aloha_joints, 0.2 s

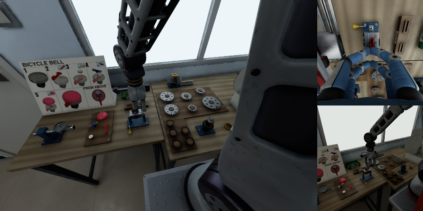R joints -29 12 126 0 42 29, 663 195 117, 1 0 -100, 100 0 1, 0, tips 19 -5 146, 18 7 146, -18 5 146, -18 -6 145. Torso joints 342. Base. Camera 312 174 504, 67 -13 -73, -20 -98 0
[-0.499, 0.203, 2.204, -0.005, 0.726, 0.503, 0.00, 0.019, -0.005, 0.146, 0.018, 0.007, 0.146, -0.018, 0.005, 0.146, -0.018, -0.006, 0.145, 0.342, 0.000, 0.000, 0.000]

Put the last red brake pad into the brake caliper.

[-0.486, 0.208, 2.214, 0.024, 0.707, 0.468, 0.00, 0.019, 0.011, 0.137, 0.018, -0.017, 0.133, -0.018, -0.017, 0.133, -0.018, 0.016, 0.133, 0.342, 0.000, 0.000, 0.000]
